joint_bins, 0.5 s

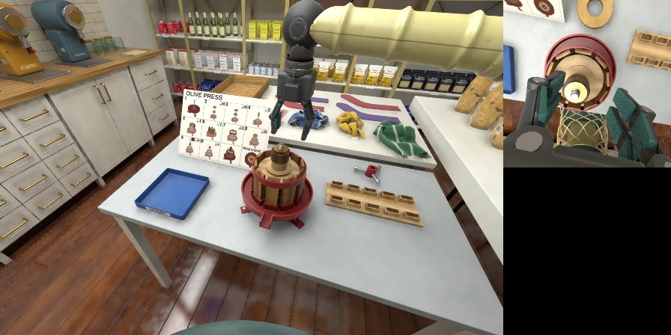R joints 119 29 84 104 -63 -92 -93, 647 4 1070, 0 -1 -100, -23 -97 1, 70. Torso joints 494. Head 11 40. Camera 133 16 1352, 75 14 -64, 19 -98 0

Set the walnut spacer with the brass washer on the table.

124 123 126 136 123 137 138 167 128 128 128
